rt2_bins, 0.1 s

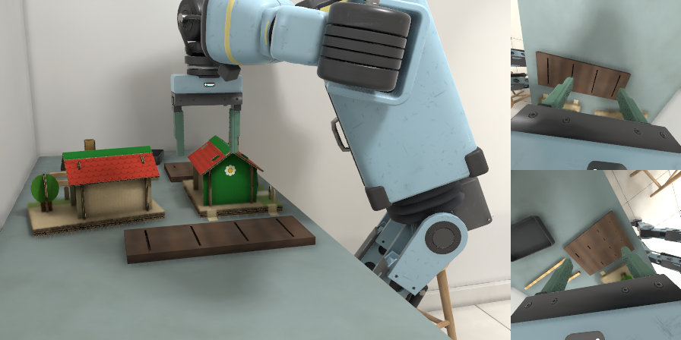R 458 -274 187, -1 0 -100, -100 0 1, 89. L 318 388 186, 0 0 -100, 91 41 0, 80. Base. Camera 130 1233 361, 12 -96 -24, -99 -13 1

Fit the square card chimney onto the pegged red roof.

0 128 128 128 128 128 128 48 126 133 128 128 128 128 69 128 128 128
